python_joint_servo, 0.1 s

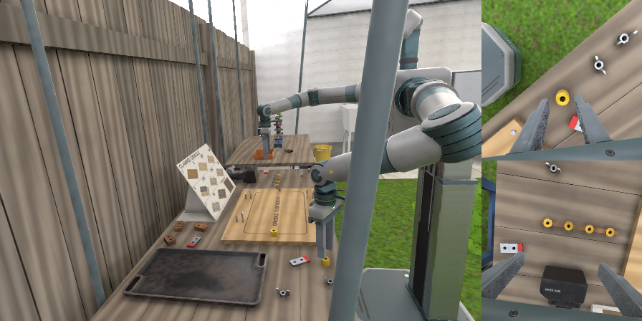R joints 86 48 -94 86 -92 83 -142, 665 -356 936, 0 0 -100, 0 100 0, 128. L joints 82 79 -111 121 72 -66 15, 413 456 833, 0 0 -100, 52 86 0, 44. Torso joints 750. Base. Camera 495 1292 1372, 19 -94 -27, -98 -18 -8
right.servo_j([1.498, 0.841, -1.640, 1.503, -1.613, 1.445, -2.475])
right.gripper.move(0.128)
left.servo_j([1.429, 1.382, -1.942, 2.120, 1.263, -1.154, 0.264])
left.gripper.move(0.044)
torso.move(0.750)
base.move(0.000, 0.000, 0.000)

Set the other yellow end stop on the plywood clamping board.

left.servo_j([1.387, 1.361, -1.955, 2.089, 1.232, -1.107, 0.272])
